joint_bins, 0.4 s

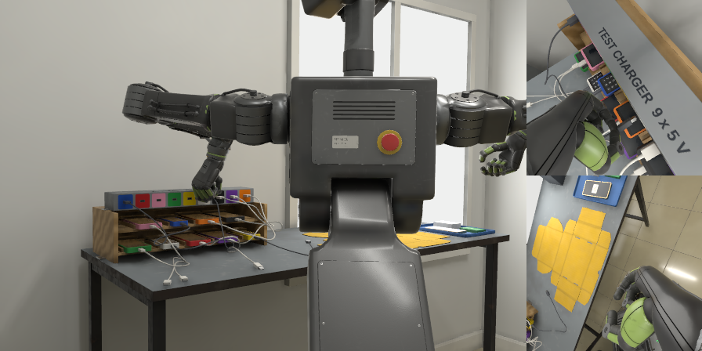R joints 117 79 -115 76 -51 77 -120, 471 -420 266, -3 91 -42, 55 -33 -77, 8, tips 17 30 107, 18 64 108, 6 44 74, -10 40 66, -21 39 59. L joints 111 66 -118 107 -98 85 -8, 469 374 153, 46 -25 -85, 48 -74 47, 0, tips 18 -38 106, 19 -49 108, 7 -45 62, -10 -43 56, -22 -42 51. Torso joints 417. Base. Camera -1056 143 303, 100 5 -5, 5 -100 1

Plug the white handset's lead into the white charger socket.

128 128 128 128 128 128 128 23 128 128 128 128 128 128 128 128 128 128 128 128 128 128 128 124 88 121 104 134 171 130 1 128 128 128 128 128 128 128 128 128 128 128 128 128 128 128 128 128 128 128
